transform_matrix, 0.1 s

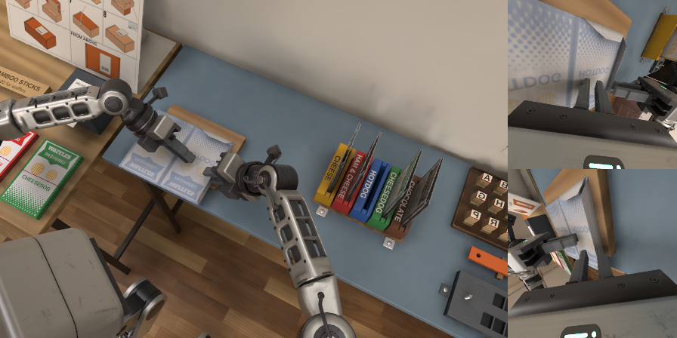R 481 84 49, -15 72 -67, 13 -66 -74, 17. L 481 163 39, 16 -67 -72, 14 -71 69, 11. Base. Camera 254 -224 906, 32 26 -91, 63 -77 0
right matrix: 0.981 0.130 -0.147 0.481 0.196 -0.661 0.724 0.084 -0.003 -0.739 -0.674 0.049; gripper: 0.017
left matrix: 0.978 0.136 0.158 0.481 0.207 -0.712 -0.671 0.163 0.021 0.689 -0.724 0.039; gripper: 0.011
base: 0.000 0.000 0.000

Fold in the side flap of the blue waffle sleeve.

right matrix: 0.980 0.131 -0.149 0.482 0.198 -0.661 0.724 0.091 -0.003 -0.739 -0.674 0.045; gripper: 0.012
left matrix: 0.980 0.148 0.136 0.478 0.201 -0.728 -0.655 0.163 0.002 0.669 -0.743 0.020; gripper: 0.013
